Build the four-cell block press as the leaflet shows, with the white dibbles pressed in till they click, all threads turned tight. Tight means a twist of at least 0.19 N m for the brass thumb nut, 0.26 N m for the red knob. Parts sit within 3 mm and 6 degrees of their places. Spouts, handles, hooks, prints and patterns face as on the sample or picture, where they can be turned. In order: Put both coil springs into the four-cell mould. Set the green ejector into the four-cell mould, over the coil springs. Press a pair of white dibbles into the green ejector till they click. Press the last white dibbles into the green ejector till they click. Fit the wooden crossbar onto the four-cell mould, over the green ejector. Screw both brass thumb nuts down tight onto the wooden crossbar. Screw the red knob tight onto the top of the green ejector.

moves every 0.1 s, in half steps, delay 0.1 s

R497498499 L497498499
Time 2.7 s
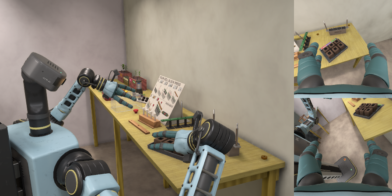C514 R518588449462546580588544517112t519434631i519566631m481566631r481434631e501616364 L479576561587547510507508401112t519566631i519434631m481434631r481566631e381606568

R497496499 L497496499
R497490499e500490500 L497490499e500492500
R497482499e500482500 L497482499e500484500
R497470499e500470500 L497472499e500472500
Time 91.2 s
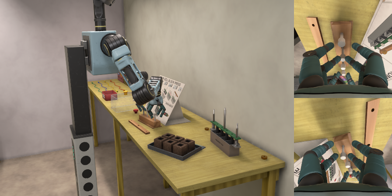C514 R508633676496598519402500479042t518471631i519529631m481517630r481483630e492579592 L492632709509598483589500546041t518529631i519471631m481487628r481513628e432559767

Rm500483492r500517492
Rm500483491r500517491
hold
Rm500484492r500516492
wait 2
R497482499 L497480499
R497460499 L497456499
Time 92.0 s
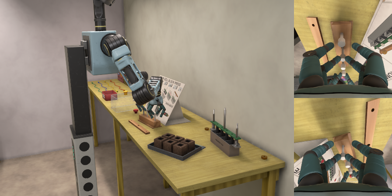C514 R508633676496598519402500479042t518471631i519529631m481512628r481488628e492579592 L492632709509598483589500546041t518529631i519471631m481487628r481513628e432559767

R499430498 L499422498
R501408497 L500396496
R509396496502498495500 L513380494504498494500e518462518
R519394493503496487500e544470498 L526376489509498487500
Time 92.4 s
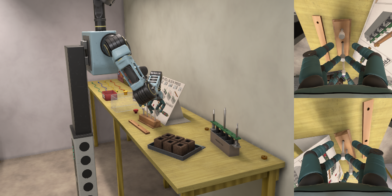C514 R508623676496598519402500479042t518471631i519529631m481512628r481488628e494578592 L492621709509598483589499546041t518529631i519471631m481487628r481513628e432556770

R538400487505494475500e547462487 L544378485515496477500
R555408484507494465500 L554382479517496471500
R558422482508494462500 L554396479516496470500
R553436485507494465500 L545416482513496473500
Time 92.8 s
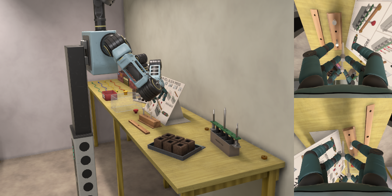C514 R514605675508597522404513476042t518471631i519529631m481512628r481488628e501573590 L499600707521597490587486547041t518529631i519471631m481487628r481513628e438551771

R533460490504496478500 L529448490509498482500
L513474495
R502494499500498496500 L504492498503500496500
hold
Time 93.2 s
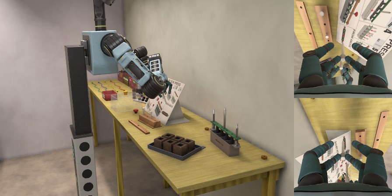C514 R521597673522594526408529475042t518471631i519529631m481512628r481488628e504569587 L505589705533594497584473547041t518529631i519471631m481487628r481513628e444549769

hold
hold
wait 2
B502495497
B506485492
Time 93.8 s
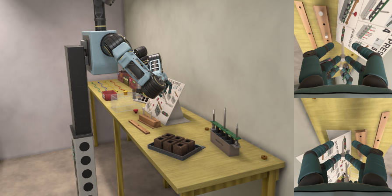C514 R521597673522594526408529474042t518471631i519529631m481512628r481488628e504569587 L505589705533594497584472547041t518529631i519471631m481487628r481513628e444549769

B511474487
B515465482
B519456477
B522449474
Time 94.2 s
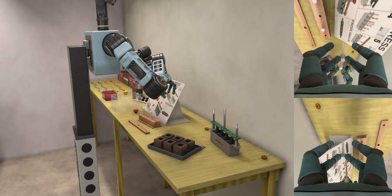C514 R529597663524594524407529477042t518471631i519529631m481512628r481488628e509569576 L514589695533594496585472544041t518529631i519471631m481487628r481513628e457549760

B523444471
B524440469
B525439469
B525440469
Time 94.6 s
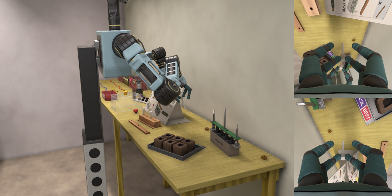C514 R548597634525594522405529485042t518471631i519529631m481512628r481488628e520569550 L536589667532594493589472536041t518529631i519471631m481487628r481513628e483549738

B524442470
B522446472
B519453476
B516461480
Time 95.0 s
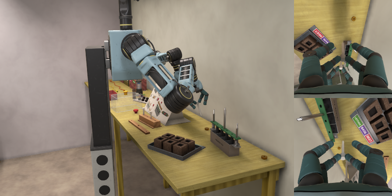C514 R564597601527594521404529494042t518471631i519529631m481512628r481488628e529569521 L555589636531594490592472528041t518529631i519471631m481487628r481513628e509549711

B513470484
B509480489
B504490495
hold
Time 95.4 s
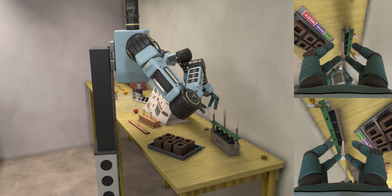C514 R571597583528594519404529499042t518471631i519529631m481512628r481488628e532569505 L564589618531594489593472523041t518529631i519471631m481487628r481513628e521549696

hold
hold
hold
hold
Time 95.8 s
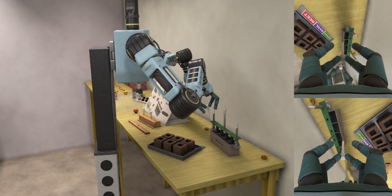C514 R571596584528594519404529499042t518471631i519529631m481512628r481488628e532569504 L564589619531594488593472523041t518529631i519471631m481487628r481513628e522549695

hold
hold
hold
R513488494498496505500 L515500495499500503500
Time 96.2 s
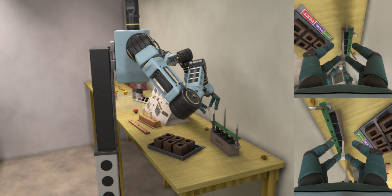C514 R572597583528594519404529499042t518471631i519529631m481512628r481488628e532569504 L564589618531594489593472523041t518529631i519471631m481487628r481513628e522549695

R531478482498492510500 L537502484500500509500
R560466468497488517500 L566502471499500516500
R583460456496482524500 L588500460499500521500
R597460449497478529500 L598494451496500524500
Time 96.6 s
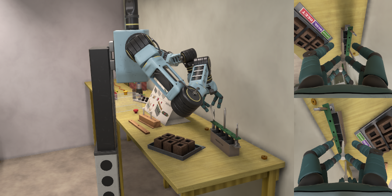C514 R576594581523596519403524495042t518471631i519529631m481512628r481488628e535567504 L570590616526596489594477523041t518529631i519471631m481487628r481513628e526549691

R599464448498478528500 L596486445493500526500
R587470454499480525500 L579482447489500523500
R569476463499484521500 L558480455489500519500
R546484475500488513500e533462512 L536482469491502513500
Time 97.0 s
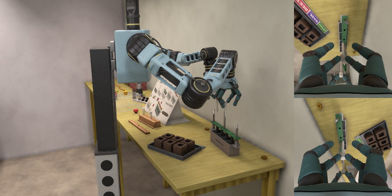C514 R593588572504598519402507482042t518471631i519529631m481512628r481488628e544559506 L586589607511598486597493524041t518529631i519471631m481487628r481513628e537548678

R527490487499494507500e522468504 L521486480
R513494494 L508492489496500502500
hold
hold
